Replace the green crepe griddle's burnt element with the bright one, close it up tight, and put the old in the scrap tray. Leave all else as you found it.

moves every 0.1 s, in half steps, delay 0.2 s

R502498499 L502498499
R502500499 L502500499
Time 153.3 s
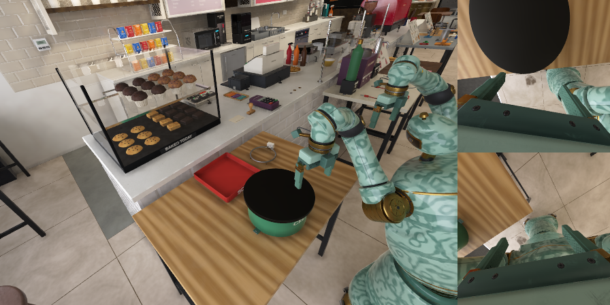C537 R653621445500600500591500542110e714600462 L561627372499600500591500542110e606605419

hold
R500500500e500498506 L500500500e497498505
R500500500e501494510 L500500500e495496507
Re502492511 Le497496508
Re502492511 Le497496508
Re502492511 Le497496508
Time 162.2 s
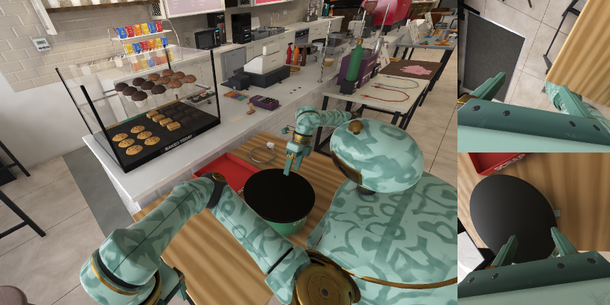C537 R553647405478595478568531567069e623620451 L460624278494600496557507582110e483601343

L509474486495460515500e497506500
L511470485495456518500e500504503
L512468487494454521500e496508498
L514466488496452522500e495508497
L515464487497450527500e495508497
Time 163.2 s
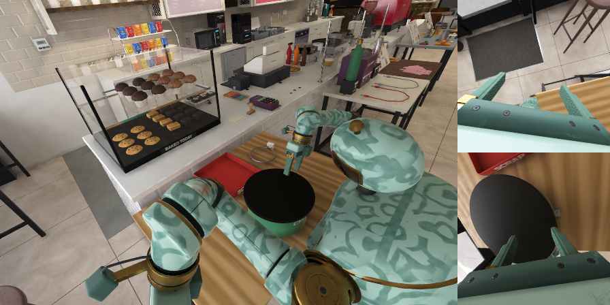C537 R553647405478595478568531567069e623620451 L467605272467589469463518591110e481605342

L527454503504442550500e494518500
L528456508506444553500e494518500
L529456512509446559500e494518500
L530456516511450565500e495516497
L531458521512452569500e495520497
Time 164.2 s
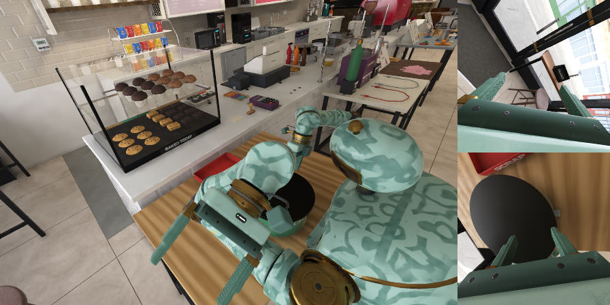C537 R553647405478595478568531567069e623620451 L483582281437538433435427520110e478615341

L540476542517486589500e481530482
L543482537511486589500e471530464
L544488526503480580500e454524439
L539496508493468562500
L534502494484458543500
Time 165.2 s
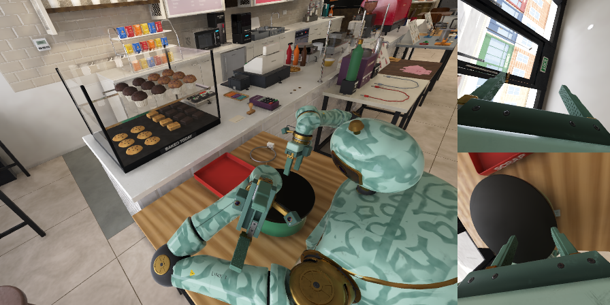C537 R553647405478595478568531567069e623620451 L506577293485462409530410533110e459624308

L615556580568382441500e502446475
L599548589580396443500e503460479
L582534593586408446500e502476477
L566516599588416452500e499490474
L549500608587420456500e500496479
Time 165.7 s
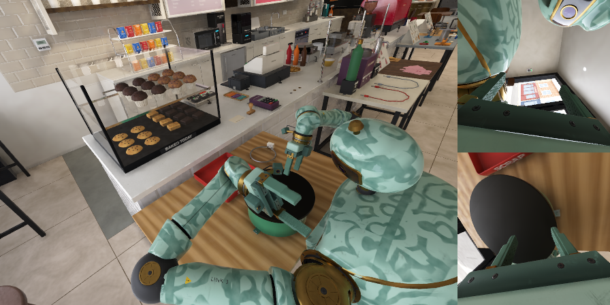C537 R553647405478595478568531567069e623620451 L534590313566488426465408483110e458610295

L532484616586422462500
L515470620586422467500
L497456625583420473500e499504474
L476444625577418478500e500500473
L458432619562420480500e500504479
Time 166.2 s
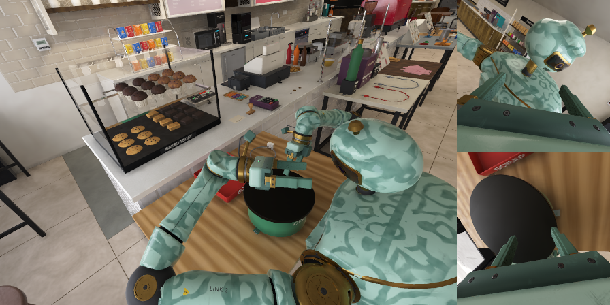C537 R553647405478595478568531567069e623620451 L542588344599496485485468406110e457610290

L446424611533428471500e499506487
L450424592488450452500
L469440565439486434500
L493460541409524420500
L508476527397548412500
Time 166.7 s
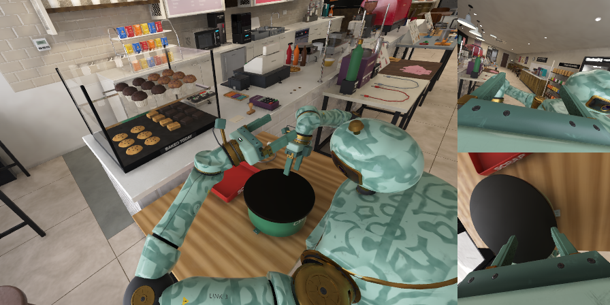C537 R553647405478595478568531567069e623620451 L530570372586468541537484409110e457611287

L514486528394558412500
L513494533395558416500
L511506543401548427500
L512522553409534441500e504506531
L513540563418516460500e503500524
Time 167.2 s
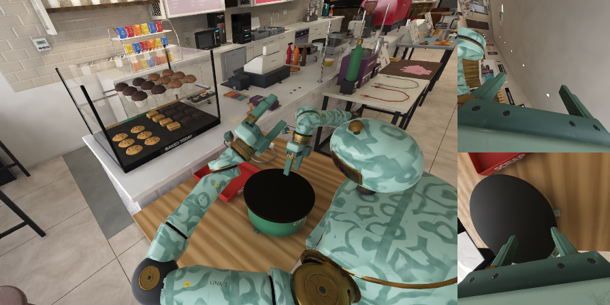C537 R553647405478595478568531567069e623620451 L532567382571449548459414469110e457613295

L510556566429498488500e505488517
L508568557441488512500e503484513
L501572544456484528500e505482506
L495572531463484540500e504476502
L490570516469488546500
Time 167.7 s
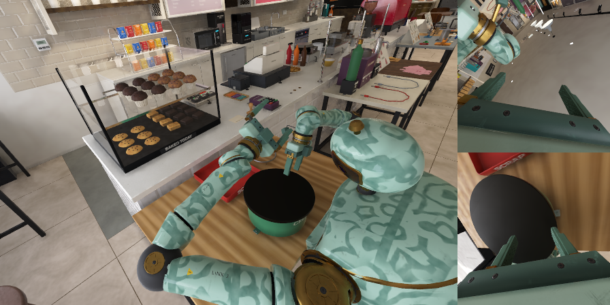C537 R553647405478595478568531567069e623620451 L535581398564477573441424528110e458611301

L490568504471492546500
L488566495473496545500
L487562488473500545500
L486558481474504544500e506478500
L485554473476506542500e504484502
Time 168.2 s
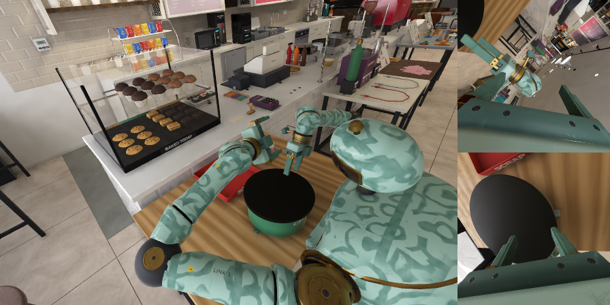C537 R553647405478595478568531567069e623620451 L531600401558524578472416547110e459605300

L484550466476508540500e507480502
L484544464478512538500e504482499
L484536461479514537500e507480502
L483532459479516534500e506480500
L483526459479516531500e504480502
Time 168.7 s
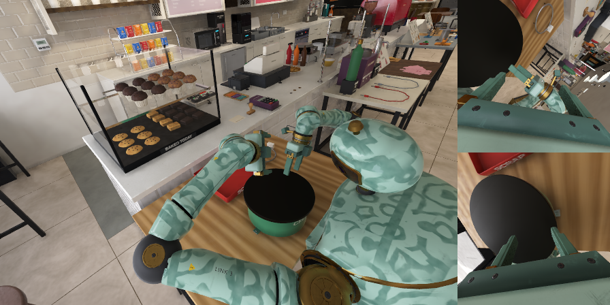C537 R553647405478595478568531567069e623620451 L527613393549557566504423564110e461600300

L481524460481516530500e506486500
L483518459484518527500
L484514461484518524500
L483512465484516522500
L485508468487516519500e503492500
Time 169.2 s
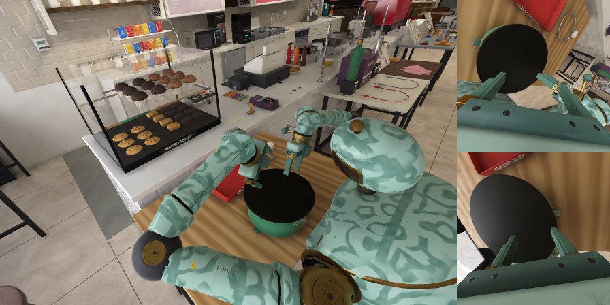C537 R553647405478595478568531567069e623620451 L522621381537581545537443573110e462596299

L486506469489516518500e504494505
L486504472490516516500e505490503
L487502476491514514500e503490497
L489502478492512512500e504492502
L489502481494510511500e503494500
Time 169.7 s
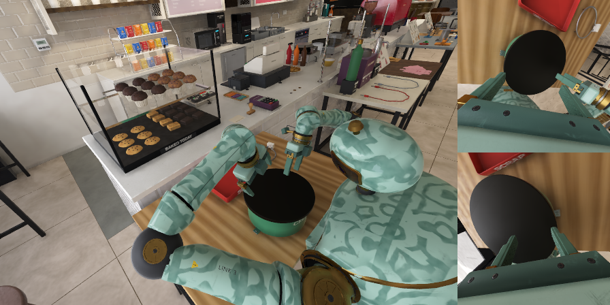C537 R553647405478595478568531567069e623620451 L518623373528591530557459571110e463593299

L491500484495508510500e503494500
L494498487495508507500e503494500
L496498490497506505500e501498502
L498500494498504504500
L499500496497502503500
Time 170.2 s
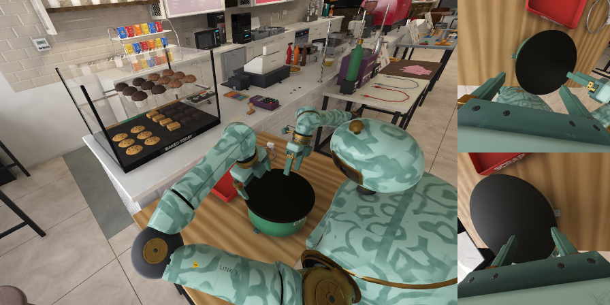C537 R553647405478595478568531567069e623620451 L515623368523594523566467567110e463592298

hold
hold
L500502500500500500460
L500512500500500500460
L502526499500500500476
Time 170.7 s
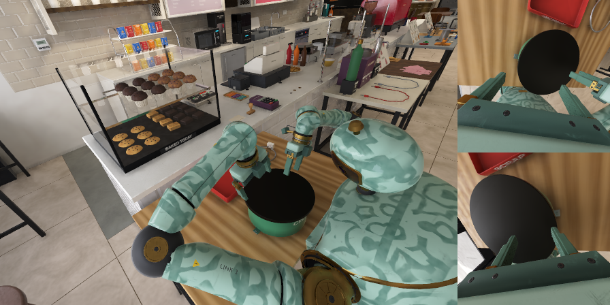C537 R553647405478595478568531567069e623620451 L515623368522595521568469567107e464591299

L502548499
R501500502 L500568500
L500576500502500499500
L502574499
R502498499500498500500 L500556497
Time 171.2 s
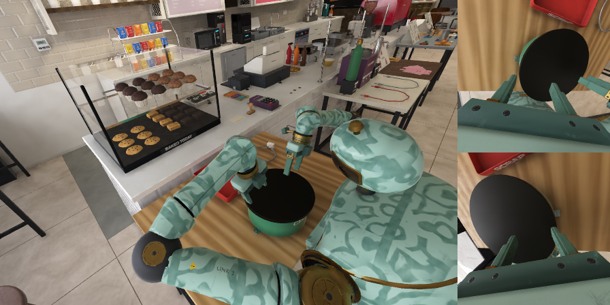C537 R553647405478595478568531567069e623620451 L515636368522595521568469567068e461597299

L500534497
L502514499
hold
hold
hold
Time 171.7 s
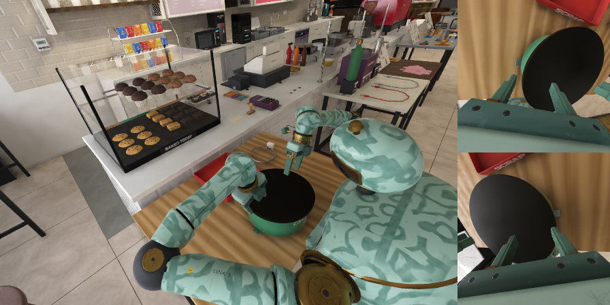C537 R553647405478595478567531567069e623620451 L515647368522595522567469567068e459606299

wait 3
R503508500 L503506500
R505518503 L507516502
R510530505 L511528504
R512538505 L514536504
R511536504 L515536505
R508536501 L515530508
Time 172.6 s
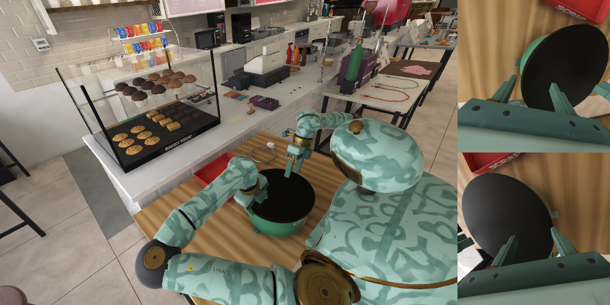C537 R554651406478595478567531567069e626622451 L516650368522595522567469567068e459607300

R502538496 L513520512
R501502504500500500500 L501500504
L494492500
hold
hold
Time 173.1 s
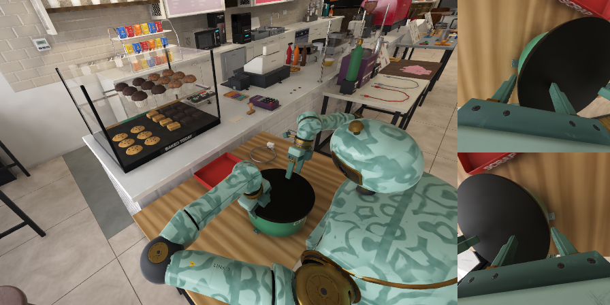C537 R556653407479596481567529568069e627623451 L519657370522595522567469567068e459611304

hold
hold
R503498500497500500500 L499502498
R508500501496502498500
R506510500 L500504497
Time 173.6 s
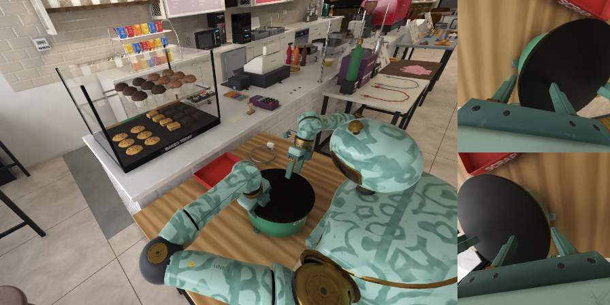C537 R555653407477595480567530568069e628623451 L518656370522595522568469567068e459610303

R502520499 L500506497
R500520497 L500506500
R500516497 L500504500
hold
hold
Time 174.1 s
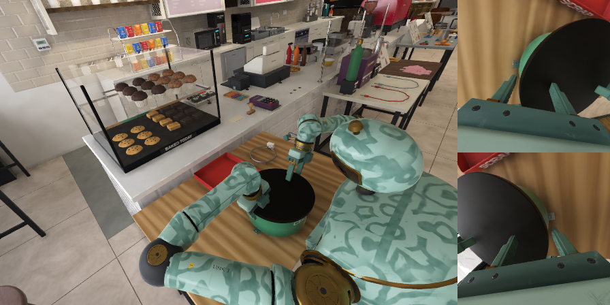C537 R556657407478595478568531567069e630625451 L518658369522595522567469567068e459611303

hold
R497500497 L506498500498500501500
R495502494 L510498505
R492500488 L512498508
R491498487 L512496511
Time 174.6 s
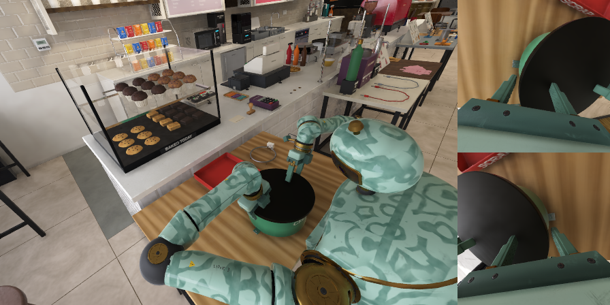C537 R556658407478595478568531567069e629626451 L519658369522595521568470567068e459611304

R492492491 L509492508
R492486491 L511486509
R492482491 L511480506
R494478490 L511478506
R494484490498498504506 L511482506504500499507
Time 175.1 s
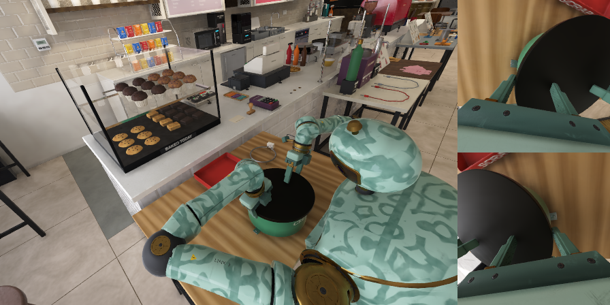C537 R555657406480596479569529567072e626625451 L520657371521596520568471568071e460609306

hold
hold
hold
R494490490
hold
hold
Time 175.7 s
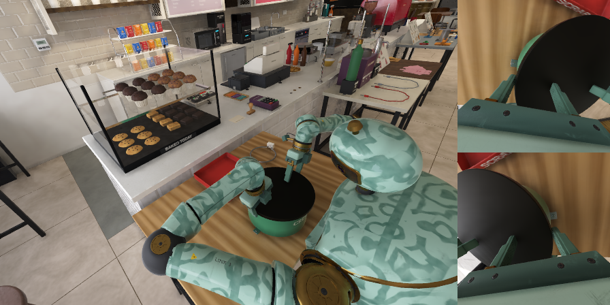C537 R555656406480596479568529567071e626624451 L520655371520596520568472568072e460608307

hold
R494484490 L510484505
R492474491 L508474503
R481464487 L498464501
R467460484 L483460496
R445470476 L460470490
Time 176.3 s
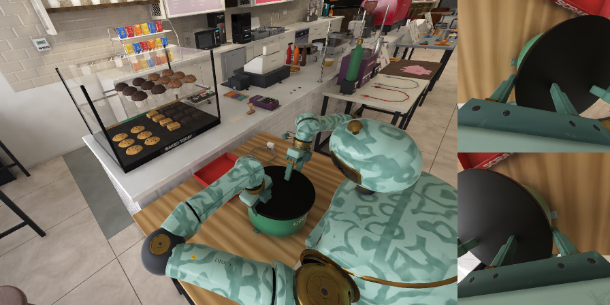C537 R554653406480596479568529567071e625623451 L519653370520596520568471568072e460607306

R425484470 L439482485
R413490467 L426490482
R410490467 L425490481
R412490466 L426490479
R412490463 L426490479
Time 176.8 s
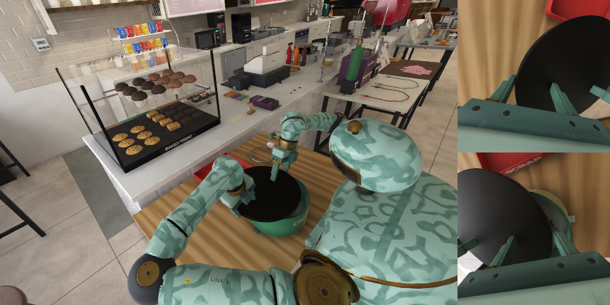C537 R540650401480596479568529567071e609620450 L505649366521596520568471567071e458608293

R410490464 L426490479
R412490466 L426490479
R412488466 L428490481
R412488466e424496455 L428490481
R410488464 L426490479
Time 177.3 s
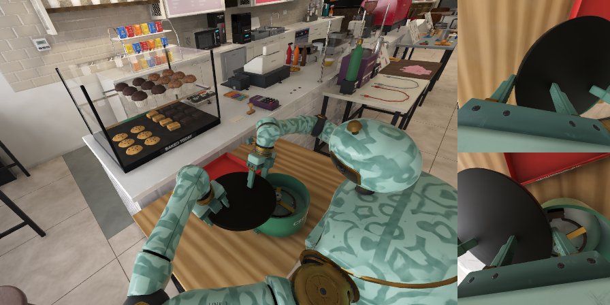C537 R515650394480596479568529567071e587618443 L480649359521596520568471567071e458612279

R412490463 L426490479
R413488464 L428488481
R416490465 L430492481
R419502465 L436504482
R429518467 L444520482
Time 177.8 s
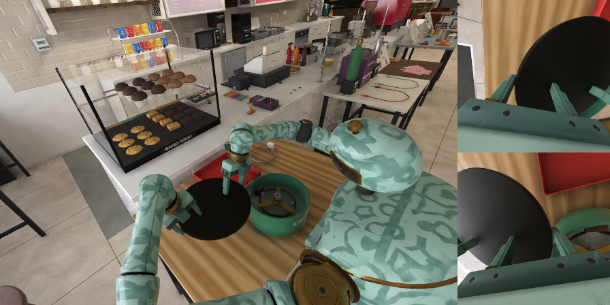C537 R492650387480596479568529567070e568615430 L457649352521596520568471567071e459614272

R451538471497500505500 L467538489
R474552480 L490552498
R491558484 L507558502
R500560484e497548497 L514558504
R500556484e500546497 L515556502
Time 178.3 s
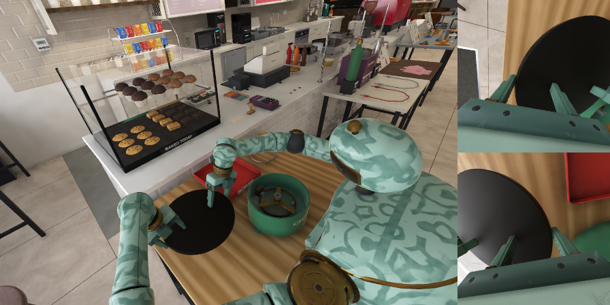C537 R479662383479595479568530567070e558619419 L444662347521596520568471568071e459619269

R501548486e500538497 L515550505
R499534487 L515536505
R499522487 L515520505
R499512490 L514512507
R499510490 L512510508
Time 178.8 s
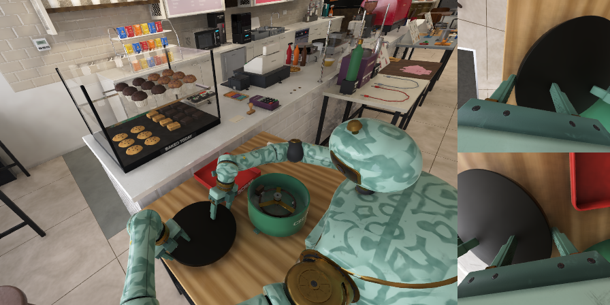C537 R480678382479595479568530567070e559631419 L445677346521596520568471568071e459626267

R498506491 L511506509
R498502491 L511504506
L511498506
R496498490
hold
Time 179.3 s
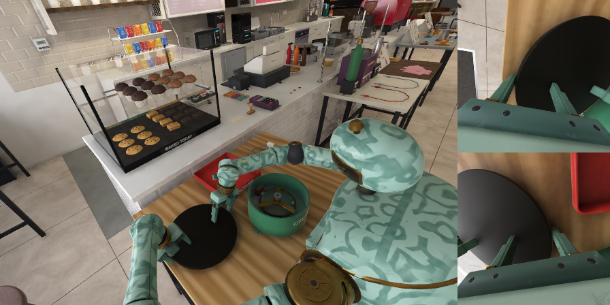C537 R480683382479595479568530567069e559633419 L445682346520596521568471567070e460628267

hold
R507496499 L502496499
R514492507 L495494491
R514476507497500500510 L495486491502500499510
R506458500502500499482 L496478493
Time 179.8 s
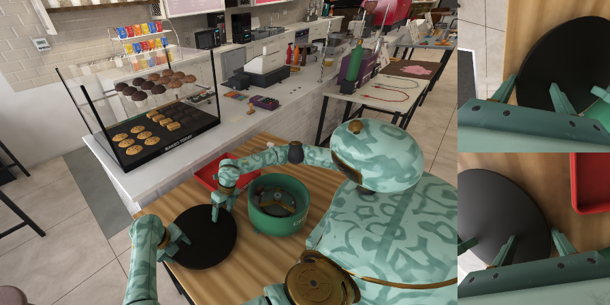C537 R480683382478595479568530567068e560634420 L445682346521595521568470567069e460628267

R499432498505500496500 L497464497500500500495
R499410496506502492500 L500454497
R503398495509508489500e478426474 L502458499
R507402496511522488495 L502472499
R521430500508558488500 L500486500
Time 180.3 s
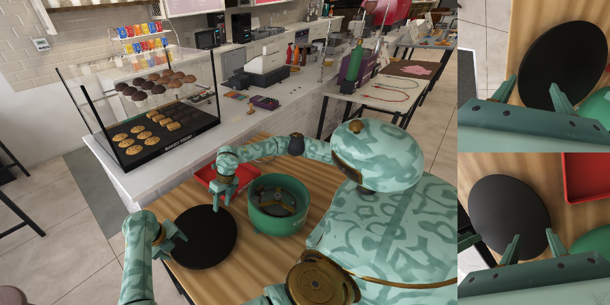C537 R482666382481597482570526567050e559623420 L444673344522595522568469567069e460625266

R539462505505592490500
R548484509502606493500
R549494510500608494500e514504519
R550500509499610493500e510510515
R550502509498610494500e509508513
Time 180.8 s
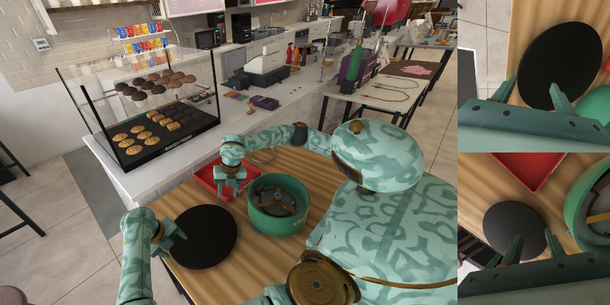C537 R490652384484599499599516505045e559612420 L444671344522595521568469567069e460624266

R552502508498608494500e506508510
R553502506498608494500e511502512
R552500505496610495500e511498512
R552500505495610497500e517492517
R552502505495608497500e520494520
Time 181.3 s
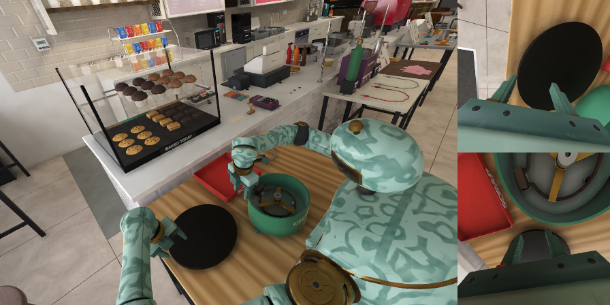C537 R504653386493599509555512417045e562614424 L444671344522595522568469567069e460624266

R551500503496608498500e520500520
R549502502496610498500e523508523
R551500503496610501500e525510526
R551500503496608501500e531512529
R549500502496608501500e528518526
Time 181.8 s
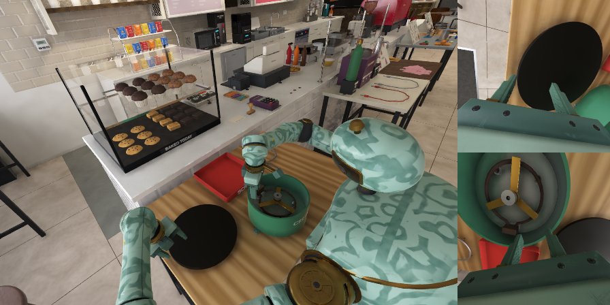C537 R517653387503600507456507411045e568614429 L444671344522595522568469567069e460624266

R547500502497608503500e530520525
R548500503498610504500e532518525
R546500505498610504500e534514524
R545500503500604503500e528514520
R537500502500584503500e524506516
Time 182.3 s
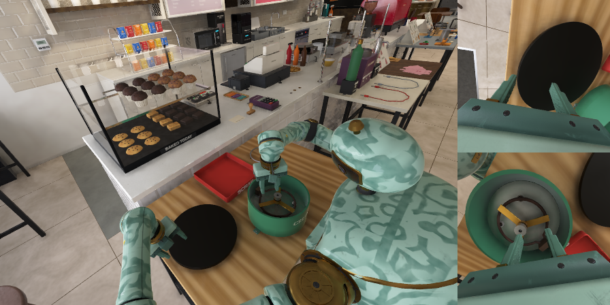C537 R530653388502600501400502492045e576619437 L444671344522595522568469567069e460624266

R527500503498560501500e521504511
R514500501500532500500
hold
R502498499
R502498499499500498500
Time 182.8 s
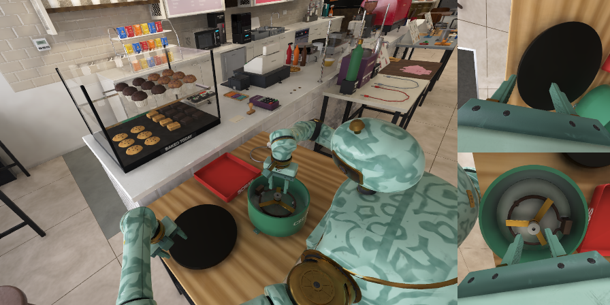C537 R538654389500600500413500548045e582621441 L444671344522595522568469567069e460624266

R502500499500500500494
R500512500500500500500
R500526500
R500536500
R500540500
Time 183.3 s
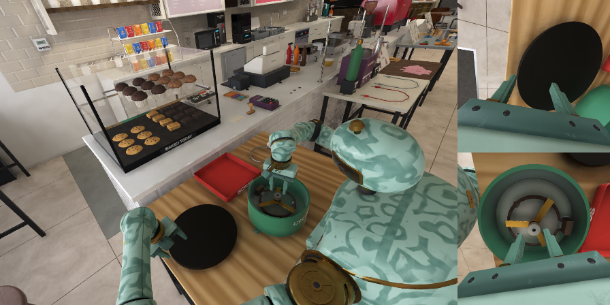C537 R537656389500600500413500549039e582622441 L444671344522595521568469567069e460624266

R500534500
R503524500
hold
R500502500
hold
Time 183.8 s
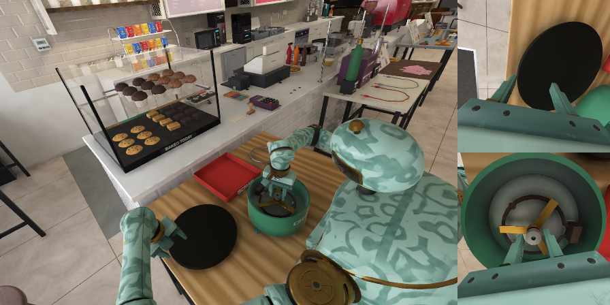C537 R538664389500600500413500548039e583628441 L444671344522595521568469567069e460624266

R502500499500500500461
hold
R500498500
hold
hold
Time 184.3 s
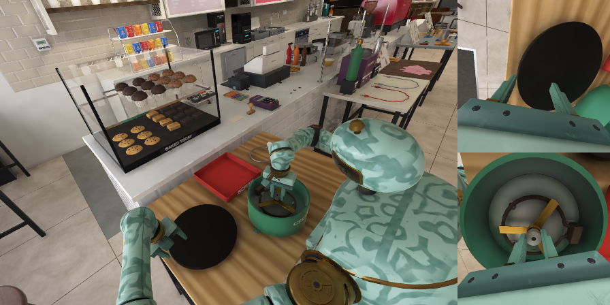C537 R538665389500600500412500548028e583628441 L444671344522595521568469567069e460624266

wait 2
R500498500500454500500
R500498500500406500500
R500498500501388502500
R500498500501386502500
R500498500501386502500
R500498500501386502500
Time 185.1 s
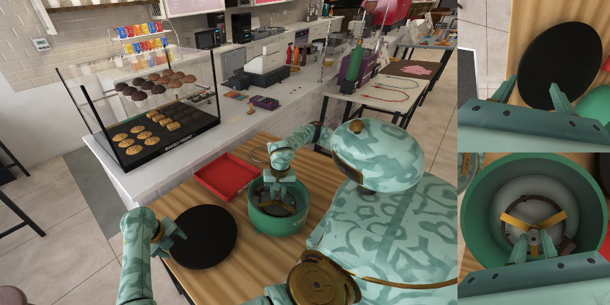C537 R537665389501600500400501495027e584623442 L444671344522595521568469567069e460624266

R500498500501388502500e504476502
R500498500501388502500
R500498500500388503500
R500498500500388503500
R500498500501388502500
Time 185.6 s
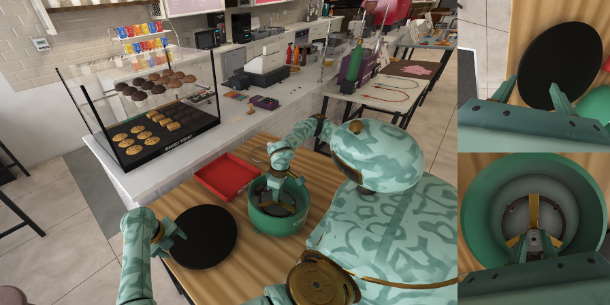C537 R537664389501600500457501410027e585615442 L444671344522595521568469567069e460624266

R500498500501388502500
R500498500500388500500
R500498500500388500500
R500498500498388501500
R500498500500388500500
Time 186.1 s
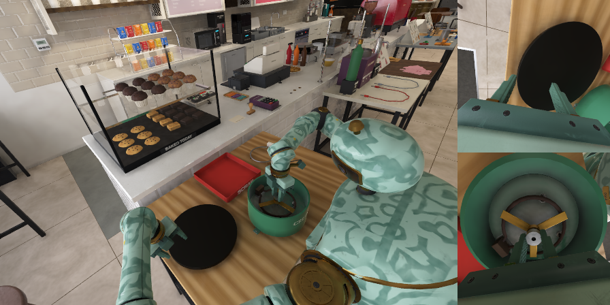C537 R537664389500600500558500418027e586607441 L444671344522595521568469567069e460624266

R500498500500388500500
R500498500500388500500
R500498500500388500500
R500498500500388500500
R500498500500388500500
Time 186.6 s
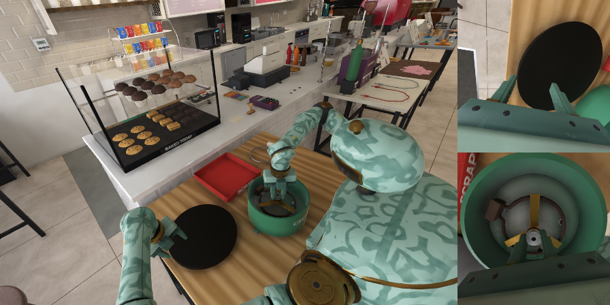C537 R537664389500600500599500511027e587601440 L444671344522595521568469567069e460624266

R500498500500388500500
R500498500500388500500
R500498500500396500500
R500498500500436500500
R500498500500478500500
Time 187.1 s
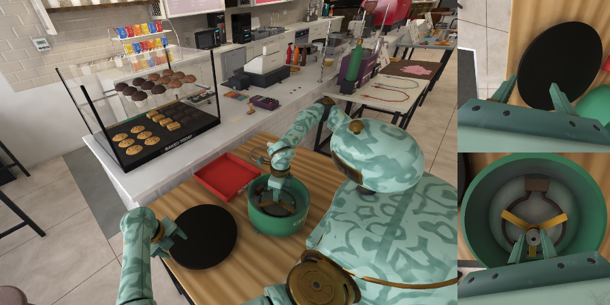C537 R538664389500600500539500592027e588597439 L444671344522595521568469567069e460624266

hold
hold
R500498500500500500512
hold
hold
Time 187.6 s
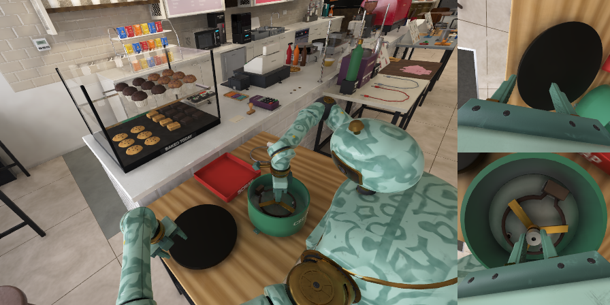C537 R538664389500600500511500599027e588596439 L444671344522595521568469567069e460624266

hold
R502500499500508500500
R502500499500546500500
R502500499500586500500
R500500500500604500500
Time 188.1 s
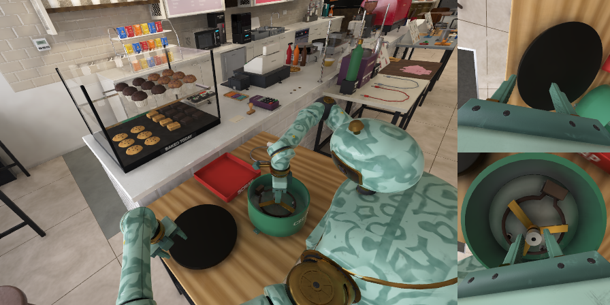C537 R537664389500600500518500598039e588596439 L444671344522595521568469567069e460624266

R501500502500608500500e498524507
R500498500500610500500
R502500499500610500500
R502500499500608500500
R502498499501608502500
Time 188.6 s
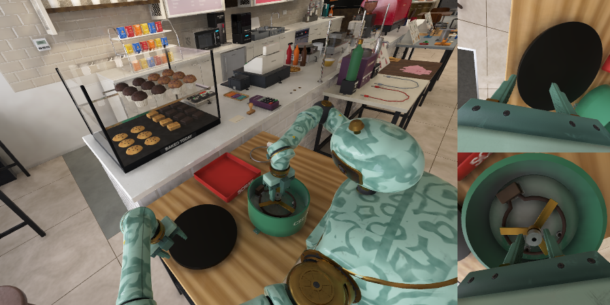C537 R537664389500600500592500539039e587601440 L444671344522595521568469567069e460624266

R502498499500608500500
R502500499498608501500
R500500500498610501500
R501500502500610500500
R502498499500608500500
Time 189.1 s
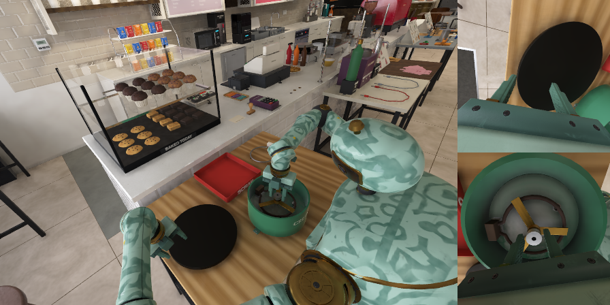C537 R537664389500600500581500441039e587605441 L444671344522595521568469567069e460624266

R502498499500608500500
R502500499500608500500
R500500500500608500500
R500500500500608500500e492532499
R502500499500608500500
